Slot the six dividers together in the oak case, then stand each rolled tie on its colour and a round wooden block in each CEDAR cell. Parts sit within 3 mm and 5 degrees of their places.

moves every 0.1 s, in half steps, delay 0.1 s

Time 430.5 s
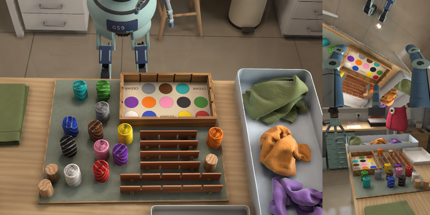C554 R512774561500600501600500506142t500418647i571541647m429541647e470687633

hold
B504500500
B513500500
B525500500
B537500501
B548500501
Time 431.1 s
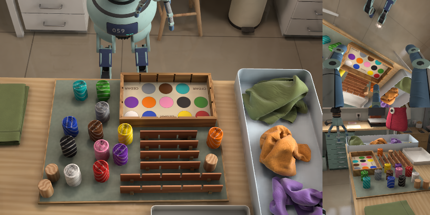C554 R512774552500600500600500506142t500418647i571541647m429541647e471687624

B556500501
B560500501
B562500501
B563500501
B561500501
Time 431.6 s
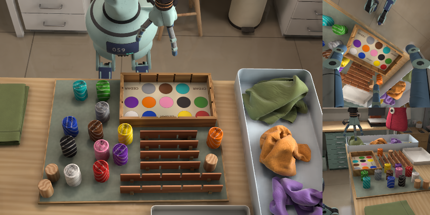C554 R514774519500600501600500507142t500418647i571541647m429541647e473687591

B555500501
B547501501
B536501501
B525500501
B513500500
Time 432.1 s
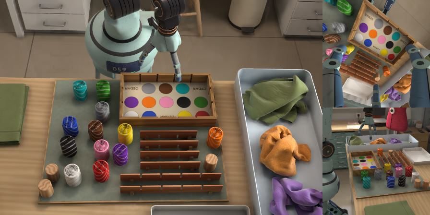C554 R517774495500600501600500507142t500418647i571541647m429541647e475687567

hold
hold
hold
hold
hold
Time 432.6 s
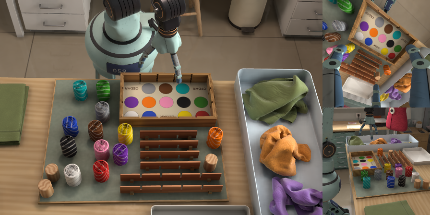C554 R516774495500600501600500507142t500418647i571541647m429541647e475687567

hold
hold
R501502489500502500500t500507500i494497500m506497500
R500506475500504500500t500512500i490494500m510494500
R503512463500510500500t500511500i490494500m510494500
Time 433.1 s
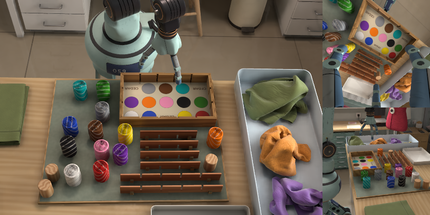C554 R517774492500600501600500506135t500424647i565538647m435538647e476687565

R503516457500518500500t500509499i491495499m509495499
R504516455500522500500t500506500i491495500m509495500
R505516456500524500500t500505500i490495500m510495500
R503516457498524501500t500505500i490494500m510494500
R503516457498524501500t500507500i490494500m510494500
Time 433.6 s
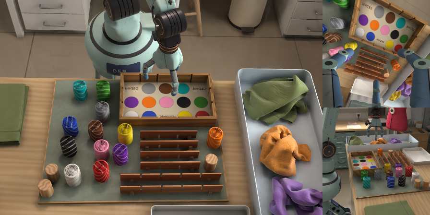C554 R518779480499600501599501486106t500436647i551530647m449530647e481690554

R503516457500524500500t500508500i490494500m510494500
R503516457499524498500t500508500i490494500m510494500
R503516457497524499500t500508500i490494500m510494500
R503516457498526501500t500508500i490494500m510494500
R503516457500524500500t500509500i489494500m511494500
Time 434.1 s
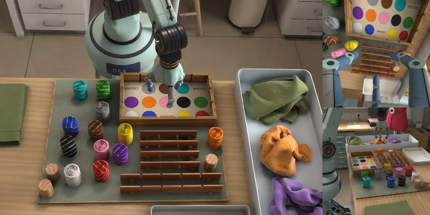C554 R518783468500600501593501463076t500448647i537521647m463521647e485694544

R503516457500524500500t500510500i489494500m511494500
R503516457500524500500t500512500i489494500m511494500
R503516457498524501500t500512500i489494500m511494500
R503518457498524501500t500512500i490494500m510494500
R503518457500524500500t500512500i495497500m505497500
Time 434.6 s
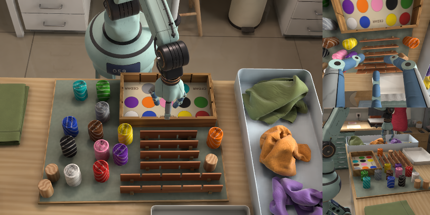C554 R519788456499600501582501443041t500464647i522513647m478513647e488699533

R503516457499524498500t500513500i496497500m504497500
R503516457497524499500t500512500
R503516457498526501500t500505498i490494496m510494496
R504516459500524500500t500504500i499499500m501499500
R504518459500524500500t500502500
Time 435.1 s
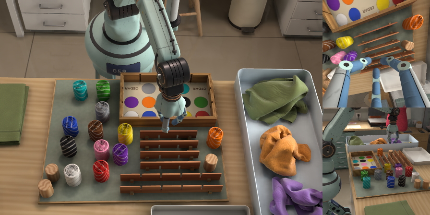C554 R520792445500600501566501425020t500478646i514508645m486508645e491706523

R504520459498524501500
R502522460498524501500
R502522460500524500500i501501500m499501500
R502524461500526500500
R502528461499526498500
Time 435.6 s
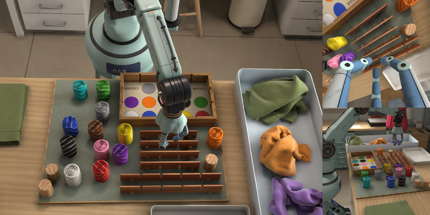C554 R521798434500600501547501412024t500480647i517510647m483510647e494716513

R504530465497524499500
R502532468498524501500
R503534470500524500500
R502536472500524500500
R501540477498524501500
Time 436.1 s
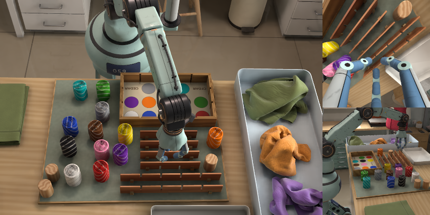C554 R522806426500600501527501404024t500480647i518510647m482510647e495723507

R502542480498524501500
R501544483499524498500
R501544485499522498500
R501544491500516500500
R501536497500508500500
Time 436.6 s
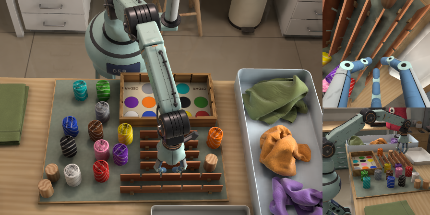C554 R522819421500600501505501400024t500480647i518510647m482510647e497733500

R500526500
R500516500
R500508500
hold
hold
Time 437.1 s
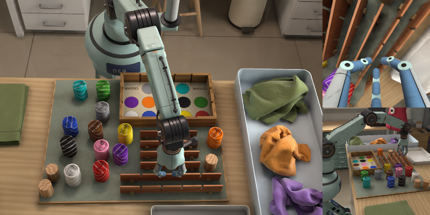C554 R522823421500600501504501400024t500480647i518510647m482510647e497735500

R500500500
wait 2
R511510501498502501500
R518522503
R516532503
R506536500t500501500i499499500m501499500
R502532499t500504499i494497498m506497498
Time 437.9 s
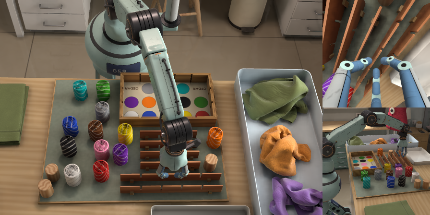C554 R525829421500600500503500400024t500480647i518510647m482510647e499737499

R500524500t500505500i496498500m505498500
R500514500i496498500m504498500
R500506500t500504501i497498501m503498501
Rt500504500i496498500m504497500
Rt500505500i496497500m504497500
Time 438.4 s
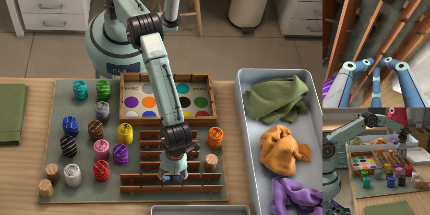C554 R525833421500600500503500400013t500486647i512507647m488507647e499739498

Rt500506500i495497500m505497500
Rt500500499i495497500m505497500
Rt500500499i500500499m506496499
Rt500506497i495496497m505496497
Rt500516493i487491491m513491491
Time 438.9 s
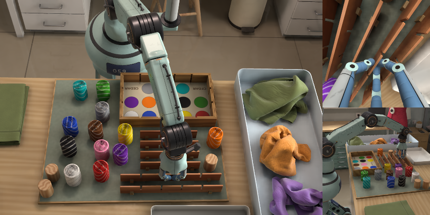C554 R525833421500600500503500400005t500486647i508506647m493505648e499739498

Rt500523488i477486483m522486482
Rt500524486i475485480m524484479
Rm524484479
R500498500t500522487
R500486500
R500470500
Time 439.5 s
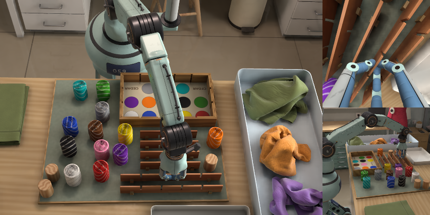C554 R525833421500600500503500400000t500490647i505505645m495505646e499738498

R500450500
R500436506
R500424525
R499420549
R497434575503500501500
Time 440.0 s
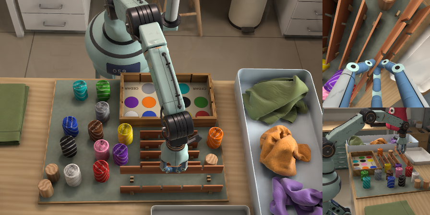C554 R525817425500600500503500400000t500490647i505505645m495505646e497726505

R497456594
R497476602503500501500
R498488606
R498496606503500501500
R497500608
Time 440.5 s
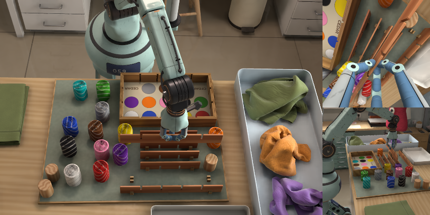C554 R524808451499600500503500400000t500490647i505505645m495505646e493705525

R496500606503500501500
R496500606
R496500606503500501500
R498500606504502501500
R498500606
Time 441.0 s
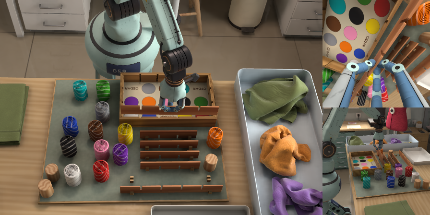C554 R523808480498600501503501400000t500490647i505505645m495505646e488694543

R498502606503500501500
R496508606503500503500
R496516600
R497530577
R500542552
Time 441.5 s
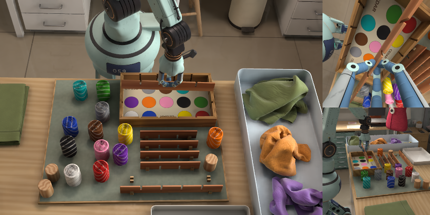C554 R522809506497600502502502400000t500490647i505505645m495505646e482689556

R502534525
R501522508
R500510500
hold
hold
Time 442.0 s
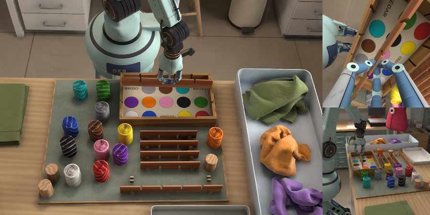C554 R522817513496600503502503400000t500490647i505505645m495505646e484690555

R500500500
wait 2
R498500501500498500500
hold
R498502501
hold
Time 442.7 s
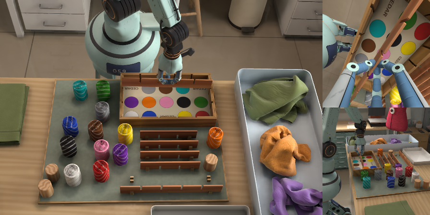C554 R522817513497600503503503400000t500490647i505505645m495505646e483690555

R500506500
R500510500
R503510501
R504508501
R503506501501500497500
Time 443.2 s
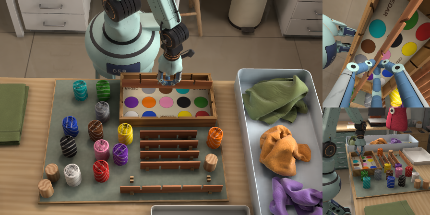C554 R522819514497600503503503400000t500490647i505505645m495505646e485690553

R498504501500500494500
R497504499
hold
R499502498
hold
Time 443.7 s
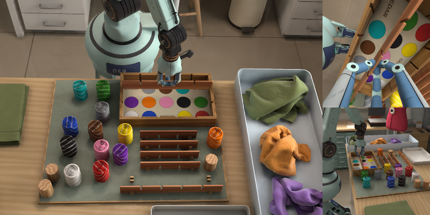C554 R522820513499600503503503400000t500490647i505505645m495505646e484690553

R498500501
hold
hold
hold
R500506500
R500514500
